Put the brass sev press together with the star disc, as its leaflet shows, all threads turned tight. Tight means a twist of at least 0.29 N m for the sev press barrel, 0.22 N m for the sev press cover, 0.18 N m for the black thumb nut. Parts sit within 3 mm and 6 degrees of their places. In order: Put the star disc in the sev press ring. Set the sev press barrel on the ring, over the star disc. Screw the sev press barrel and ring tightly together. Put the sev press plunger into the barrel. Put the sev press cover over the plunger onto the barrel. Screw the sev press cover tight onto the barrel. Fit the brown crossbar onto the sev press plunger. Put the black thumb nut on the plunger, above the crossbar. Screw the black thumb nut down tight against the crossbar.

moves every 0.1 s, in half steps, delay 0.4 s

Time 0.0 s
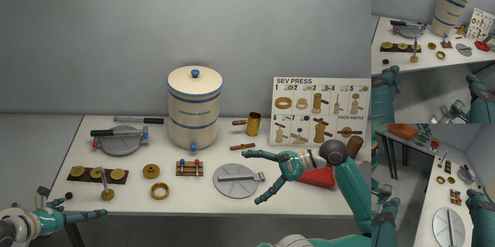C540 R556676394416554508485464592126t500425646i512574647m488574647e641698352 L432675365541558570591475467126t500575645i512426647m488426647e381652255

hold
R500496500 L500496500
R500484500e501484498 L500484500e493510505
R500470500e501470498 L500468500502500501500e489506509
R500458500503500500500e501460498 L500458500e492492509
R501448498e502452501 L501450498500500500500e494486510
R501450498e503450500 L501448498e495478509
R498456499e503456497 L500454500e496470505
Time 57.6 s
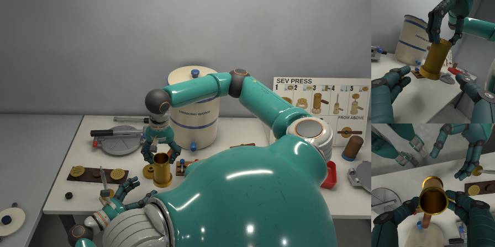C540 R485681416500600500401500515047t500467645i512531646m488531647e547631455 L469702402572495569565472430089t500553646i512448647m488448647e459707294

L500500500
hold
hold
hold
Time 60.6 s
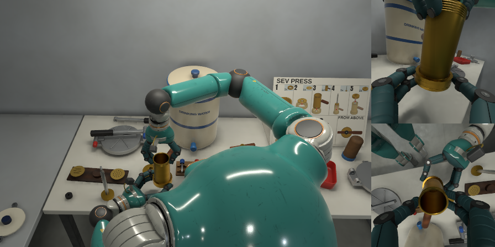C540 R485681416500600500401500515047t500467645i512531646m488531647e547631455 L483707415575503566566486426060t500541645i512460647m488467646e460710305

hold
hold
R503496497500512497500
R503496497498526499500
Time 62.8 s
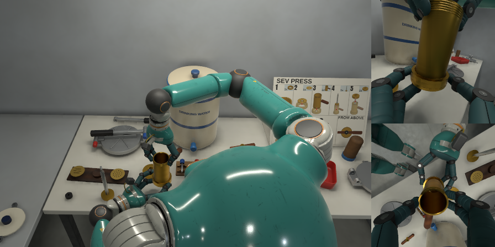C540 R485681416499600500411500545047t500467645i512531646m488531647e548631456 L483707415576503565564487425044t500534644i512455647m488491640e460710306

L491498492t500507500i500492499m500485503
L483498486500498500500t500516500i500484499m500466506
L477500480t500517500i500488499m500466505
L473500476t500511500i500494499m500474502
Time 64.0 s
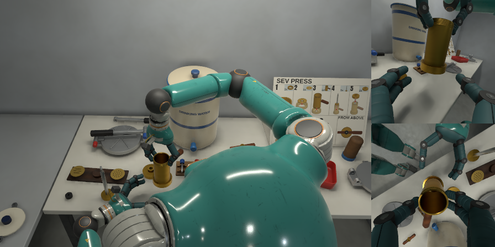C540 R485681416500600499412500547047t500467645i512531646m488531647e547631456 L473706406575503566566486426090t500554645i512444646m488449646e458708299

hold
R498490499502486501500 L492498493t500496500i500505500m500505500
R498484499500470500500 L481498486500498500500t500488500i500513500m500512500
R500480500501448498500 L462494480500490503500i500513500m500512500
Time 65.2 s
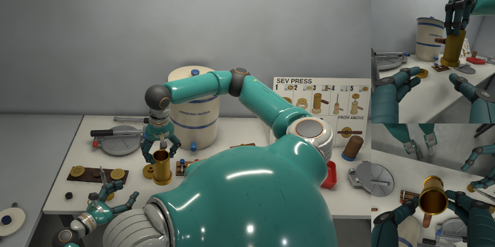C540 R485677416500600499407500463047t500467645i512531646m488531647e547630455 L452701401554507584584491446054t500540645i512469646m488469647e458705289

R500514500500396500500 L466488502500480506500t500486497i500509498m500509498
R500518500501394498500 L484496500500490503500t500500501i500496501m500496501
R500520500501394498500 L497498500t500502501
R500526500498398499500
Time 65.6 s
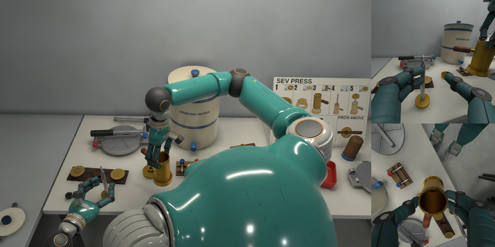C540 R485680416500600500461500408047t500467645i512530646m488531647e547630456 L434696402525510596597498475036t500529644i512476646m488476646e460704285

R499534502500404500500
R502544501500418500500
R500548500500438500500 L500500500
R500548500500464500500
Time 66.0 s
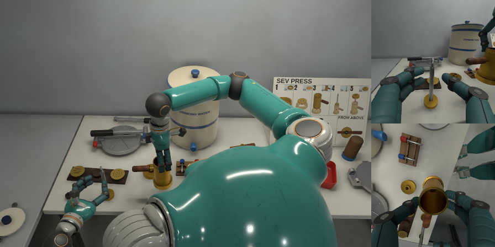C540 R485685416500600500539500408047t500467645i512530646m488531647e547633455 L431695402518510598598500482035t500527645i512474646m488475647e461704284

R500544500500482500500
R501532498
R500520500
R500510500
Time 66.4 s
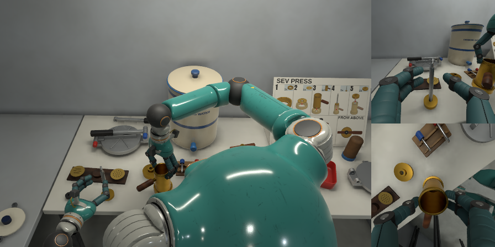C540 R485695416500600499581500442047t500467645i512530646m488531647e548638455 L431695402518510598598500482038t500528645i512473647m488473647e461704284

R500504500
hold
hold
R500504500t500517496i500486497m500485496 L501504508
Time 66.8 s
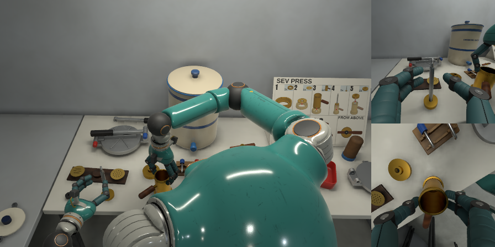C540 R485702416500600499584499446047t500467645i512530646m488531646e549643455 L431694402518510598598500481038t500528645i512473647m488473647e461704284

Rt500501500i500500501m500500501 L501508517
R500502500t500499500i500501500m500501500 L502510525
R500500500t500498500i500502500m500502500 L502510531
R500496500t500497500i500503500m500503500 L504508532
R500486500t500492500i500508500m500508500 L505504531
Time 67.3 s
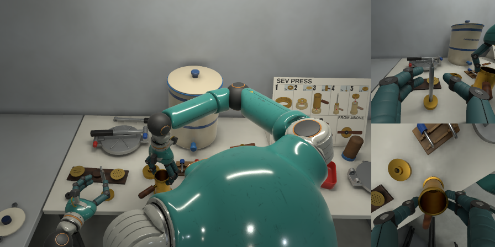C540 R485702416500600499584500446047t500466645i512531646m488531646e549643455 L431695403518510598598500481038t500528645i512473647m488473647e461704285

R500476500t500491500i500509500m500509500 L504502522e502508523
R500472500t500495500m500506500e497476503 L503500515
R500474500m500503500
R500480500i500501500
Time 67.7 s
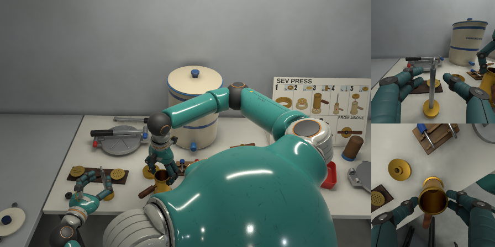C540 R485702416500600499584499446054t500463645i512534647m488534647e549643455 L432697410519510598598500481038t500528645i512473647m488473647e460706290

hold
R500496500 L500500500
hold
hold
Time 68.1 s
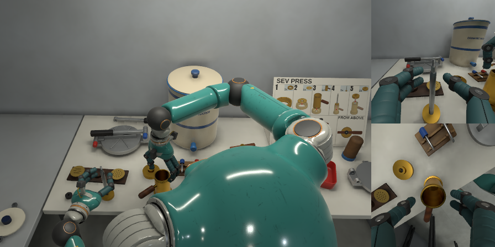C540 R485696416500600499584500446068t500456645i512542647m488541647e548639455 L432698413519510598598500481038t500528645i512473647m488473647e460707293

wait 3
Lt500496500i500505500m500505500
hold
Lt500496500i500505500m500505500
Lt500496500i500505500m500505500
Lt500496500i500505500m500505500
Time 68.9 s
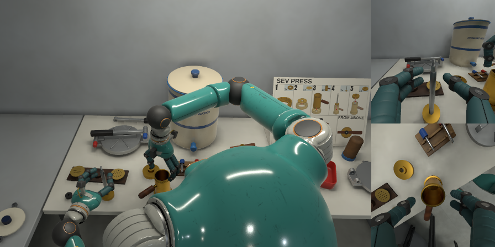C540 R485695416500600499584499446068t500457645i512542647m488542647e548638455 L432698413518510598598500481038t500528645i512473647m488473647e460707293

Lt500496500i500505500m500505500
Lt500496500i500505500m500505500
Lt500496500i500505500m500505500
Lt500496500i500505500m500505500
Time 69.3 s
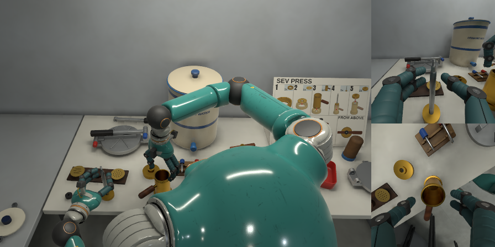C540 R485695416500600499584499446068t500457645i512542647m488542647e548638455 L432698413518510598598500481028t500523645i512479647m488479647e460707293

Lt500496500i500505500m500505500
Lt500496500i500505500m500506500
Lt500496501i500505500m500500499
Lt500498499i500502499m500503499
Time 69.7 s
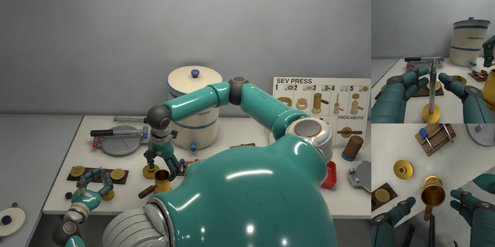C540 R485695416500600499584499446068t500457645i512542647m488542647e548638455 L432698413518510598598500481017t500518645i512484647m488485647e460707293

Lt500492496i500506497m500507497
Lt500487494i500510495m500512496
Lt500486494i500511495m500512495
Lt500486494i500512495m500512495
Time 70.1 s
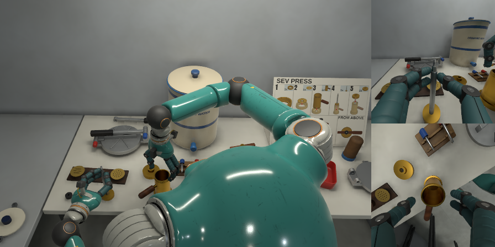C540 R485695416500600499584499446068t500457645i512542647m488542647e548638455 L432698413518510598598500481010t500515646i512488647m488488647e460707293

hold
hold
R499492504502498501500 L500494500
R497484513502498504500 L500488500
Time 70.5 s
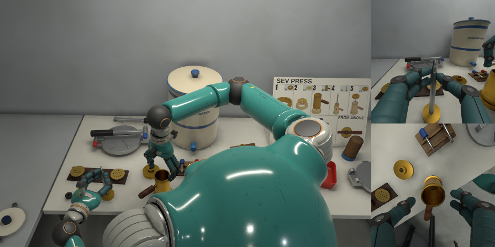C540 R485695416500600499584499446068t500457645i512542647m488542647e548638455 L432698413518510598598500481008t500514645i512489646m488489647e460707293

R491476532501500508500 L503472500
R485472554501500514500 L507458501500504500500
R479472577502500523500 L519448503500512500500
R474476594502500525500 L531446503499522502500
R472476600502500528500 L547448507499532502500
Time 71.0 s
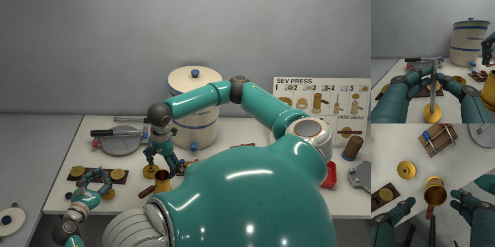C540 R484693418498600500584502446068t500457645i512542647m488542647e549637456 L432696413519511598598500481007t500514645i512489646m488489646e459707293

R472476600504500530500 L560452510499540502500
R474480594503500527500 L567454511499546502500
R477482581503500524500 L567456511497548500500
R483488559503500518500 L569456512500548500500
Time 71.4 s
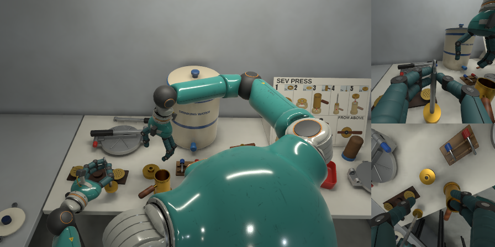C540 R478687436481598501583516446068t500457645i512542647m488542647e558635459 L438685413530511595595501470007t500514645i512489646m488489646e452705294

R490492539502500510500 L569456512500546500500
R494496519502500504500 L563460513500544500500e469484579
L555464510500538500500e478486574
L542472507500528500500
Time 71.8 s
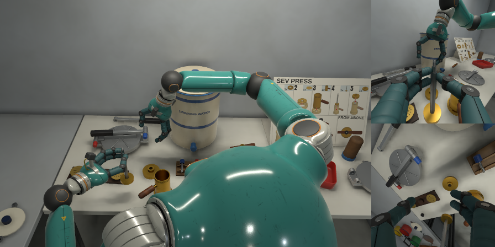C540 R472682455463593502578533447068t500457645i512542647m488542647e567637461 L453675416560513579579501439007t500514645i512489646m488490646e439701304

L526484504500518500500
L513492501
L503496500500502500500
L500498500
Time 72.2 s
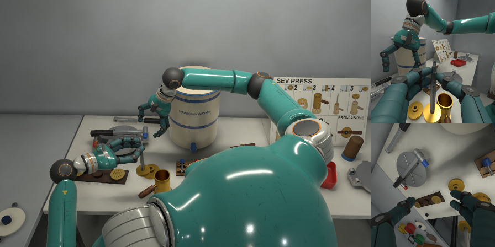C540 R471682459460592503577536447068t500457645i512542647m488542647e568637462 L467667418582513556557501418007t500514645i512489646m488490646e431697320

hold
hold
hold
hold
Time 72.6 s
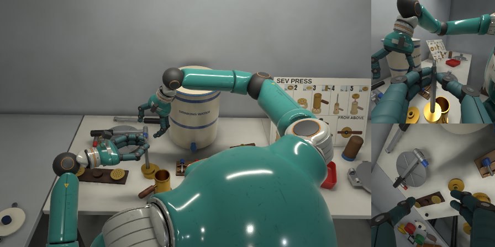C540 R471682458460592503577536447068t500457645i512542647m488542647e568637462 L469665418585513552552501415007t500514645i512489646m488490646e430696325

L507500498
L515502497
L527504497
L535504496500500503500
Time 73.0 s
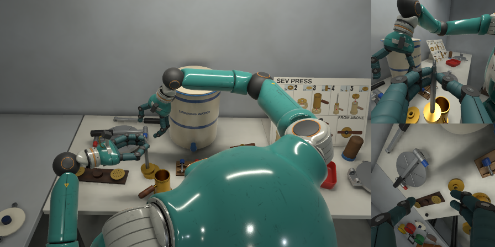C540 R471682458460592503577536447068t500457645i512542647m488542647e568637462 L469665418585513552552501415007t500514645i512489646m488490646e430696325

L542506494499500504500
L542508494
L536510495499500502500
L527512494
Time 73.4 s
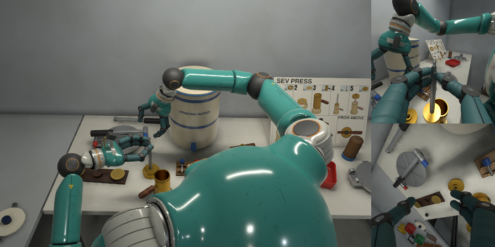C540 R471682458460592503577536447068t500457645i512542647m488542647e568637462 L474666418585513552552501415007t500514645i512489646m488490646e431697324

L517514496500502503500
L507516498
L500516500
L500518500
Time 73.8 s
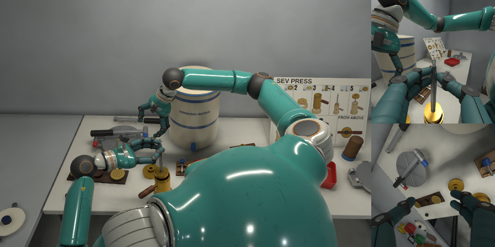C540 R471682458460592503577536447068t500457645i512542647m488542647e568637462 L482668417584515552552502415007t500514645i512489646m488490646e433698323

L502520501
R500500503
L500516503m500510496
hold
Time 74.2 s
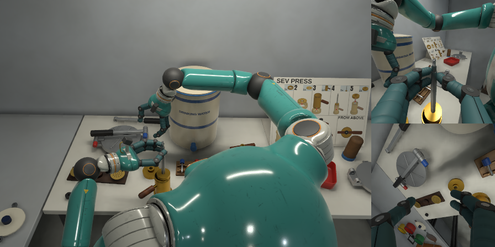C540 R471682458460592503577536447068t500457645i512542647m488542647e568637462 L484670416584515551552503414007t500514645i512489646m488490646e435699322

hold
hold
L502506501
L502500501
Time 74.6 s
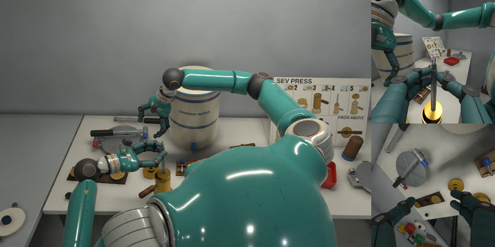C540 R471682458460592503577535447068t500457645i512542647m488542647e568637462 L483671416585515551552502414007t500514645i512489646m488490646e435700322

L502490501
L499480502
L493472502
L486476501
L476484503
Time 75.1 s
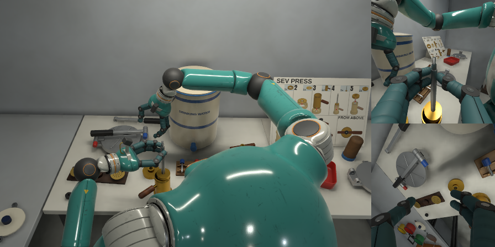C540 R471682458460592503577535447068t500457645i512542647m488542647e568637462 L484670416584516551551502414007t500514645i512489646m488490646e435699322

L469492505
L465496507
L465498507
L466500505
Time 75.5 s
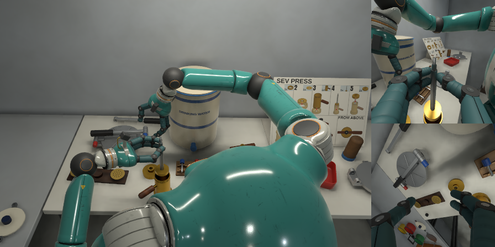C540 R471681458460592503577536447068t500457645i512542647m488542647e568637462 L481666417584516551551502414007t500514645i512489646m488490646e432697325

L469500505
L478500504
L487498502
L494500500
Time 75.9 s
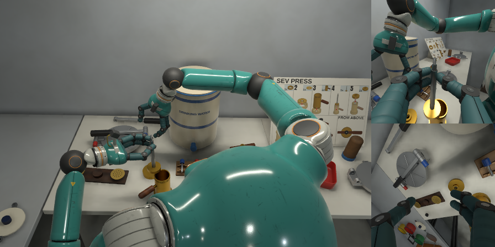C540 R471681458460592503577536447068t500457645i512542647m488542647e568637462 L474665418585516551551502414007t500514645i512489646m488490646e429695325

hold
L500500500
hold
hold
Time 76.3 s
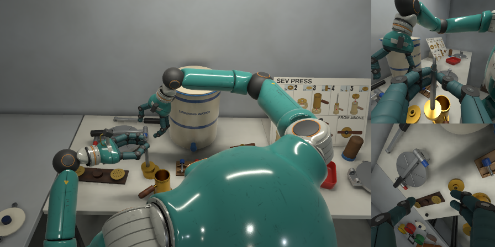C540 R471682458460592503577536447068t500457645i512542647m488542647e568637462 L470665419585516551551502414007t500514645i512489646m488490646e428694326

hold
hold
L507500498
L514500496
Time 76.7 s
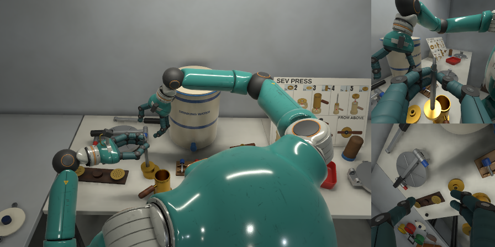C540 R471682458460592503577536447068t500457645i512542647m488542647e568637462 L469665419584516551551502414007t500514645i512489646m488490646e428694325

L524502494
L532502491497500500500
L538502490
L538504490
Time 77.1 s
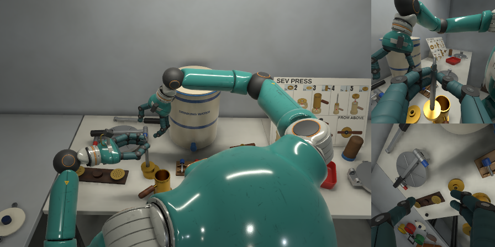C540 R471682458460592503577536447068t500457645i512542647m488542647e568637462 L470665418584516551551502414007t500514645i512489646m488490646e428694325

L531508492
L521510494
L511512496t500485493m500509497
L504514498
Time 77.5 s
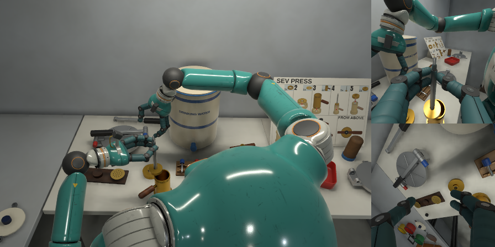C540 R471682458460592503577536447068t500457645i512542647m488542647e568637462 L478666417584517551551501414007t500514645i512489646m488490646e430696324

L500514500
L500510500
L500506500
L500504500
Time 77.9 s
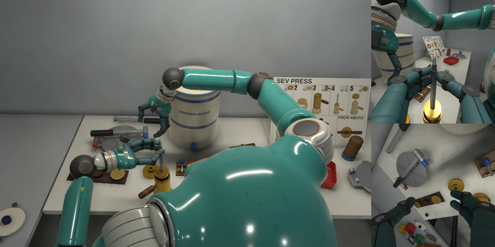C540 R471682458460592503577536447068t500457645i512542647m488542647e568637462 L482668416584517551551501414007t500514645i512489646m488489647e432697323

hold
hold
hold
L500508500
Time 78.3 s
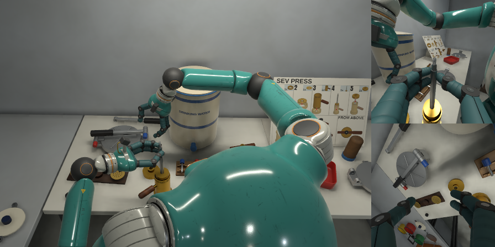C540 R471682458460592503577536447068t500457645i512542647m488542647e568637462 L482671416584517551551501414007t500514645i512489646m488489647e433698322

L500518500
L500534500
L500546500
L500558500e528518480
